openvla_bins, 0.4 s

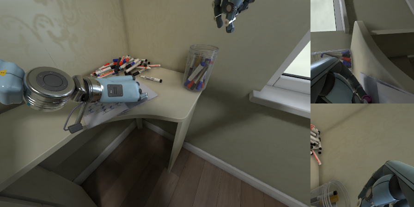R 194 -219 293, 32 52 79, -27 -75 60, 6, tips 17 68 126, 16 111 127, 6 70 81, -10 63 72, -21 61 63. L -88 -31 422, -21 -4 98, -97 8 -21, 0, tips 17 -71 127, 16 -104 128, 7 -69 65, -10 -65 57, -22 -63 51. Camera 276, 0 -75 -66

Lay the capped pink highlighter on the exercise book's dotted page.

128 128 128 128 128 128 13 128 128 128 128 128 128 128 127 128 128 128 128 128 128 128 128 128 128 128 128 128 22 127 131 128 128 121 128 128 128 136 129 131 135 129 129 133
